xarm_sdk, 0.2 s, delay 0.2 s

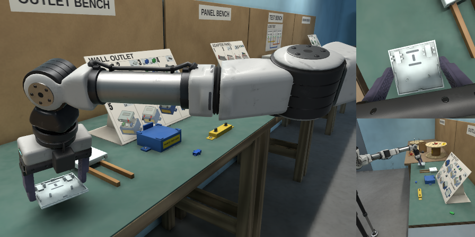R 945 236 855, 29 -20 -94, -58 -82 0, 85. Base. Camera 598 627 1139, 24 -92 -31, -97 -25 -1
arm.set_servo_cartesian([944.8, 236.1, 854.6, -179.9, -20.5, -35.3])
arm.set_gripper_position(658)
base.move(0.0, 0.0, 0.0)

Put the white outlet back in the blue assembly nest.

arm.set_servo_cartesian([945.4, 236.1, 859.2, -180.2, -20.5, -35.2])
arm.set_gripper_position(581)
base.move(-0.1, 0.0, 0.0)
